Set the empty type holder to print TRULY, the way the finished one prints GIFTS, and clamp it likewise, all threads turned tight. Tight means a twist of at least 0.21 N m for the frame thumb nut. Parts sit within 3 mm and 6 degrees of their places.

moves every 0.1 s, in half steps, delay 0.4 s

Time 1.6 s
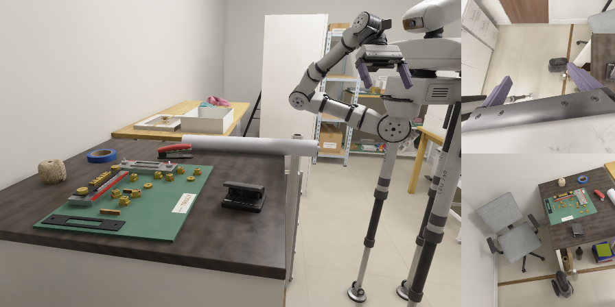C519 R610520442508572432401499487110e576540540

hold
R500496500
R500484500e500484500
R500466500e500466500
R502452499e500452500
R500446500e500446497
R500448500e502450499
R500458500e500460500
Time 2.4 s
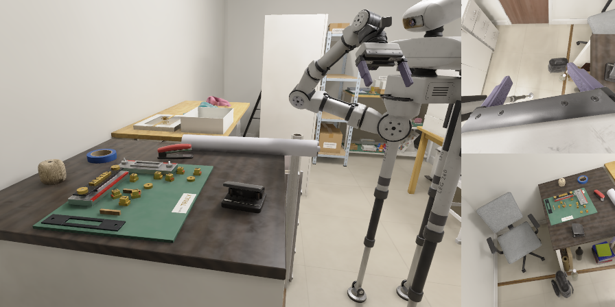C519 R610516442508572432401499487110e576536540

R500462500e500462500
R500460500e500460500
R500462500e500462500
R500466500e498466501
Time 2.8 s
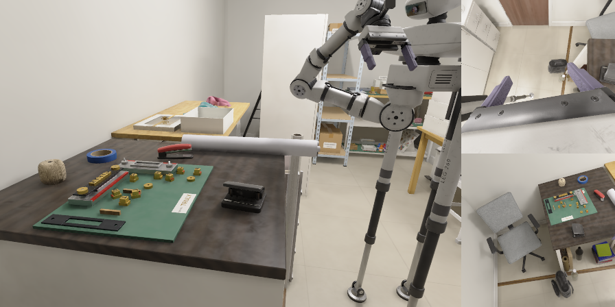C519 R610505442508573432401499487110e576526539

R500476500e498472504
hold
hold
hold
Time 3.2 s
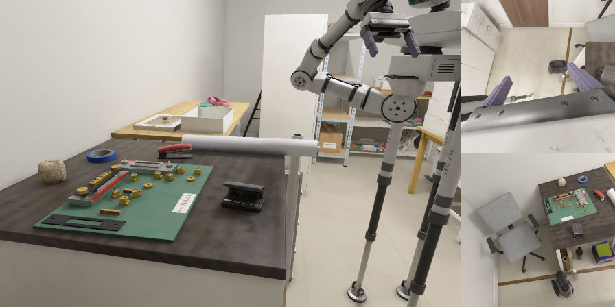C519 R610497442508572432401499487110e576518539

hold
hold
R500498500 B501501500
B506503498
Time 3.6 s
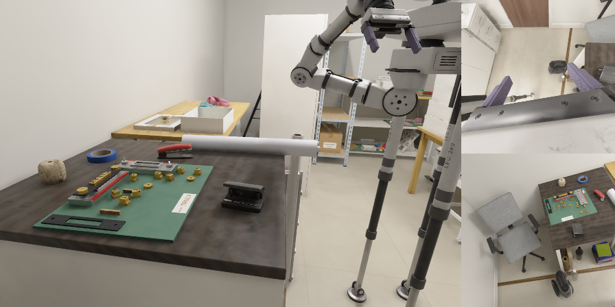C519 R610496442508572432401499487110e576516540

B516507494
B527512491
B536517488
B544521485
B551523483
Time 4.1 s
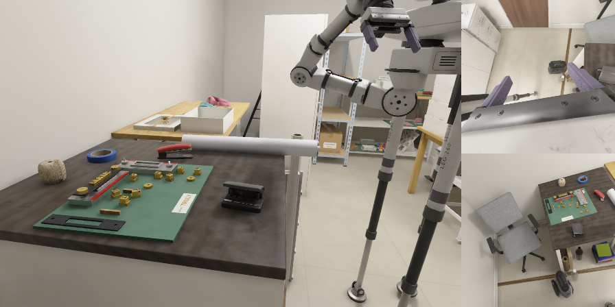C519 R608496442507572431401499488110e573516539

B557525481
B560527479
B562529478
B562529479
